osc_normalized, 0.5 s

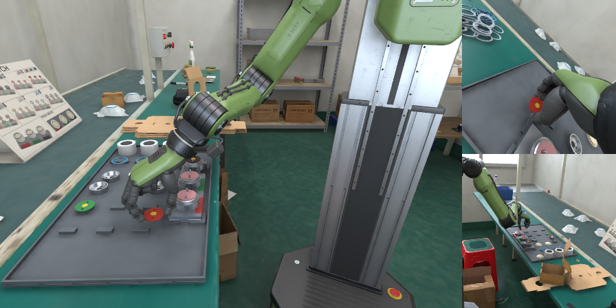R 468 -432 813, 3 -6 -100, 68 -73 6, 37, tips 15 20 124, 24 72 125, 6 73 125, -10 41 62. Base. Camera 812 -117 1150, -83 -36 -43, -40 92 1

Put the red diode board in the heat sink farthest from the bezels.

[-0.262, 0.087, 0.219, -0.014, -0.008, -0.105, 0.54, 0.000, 0.000, 0.000, 0.000, 0.000, 0.000, 0.000, 0.000, 0.000, 0.000, 0.000, 0.000, 0.000, 0.000, 0.000]
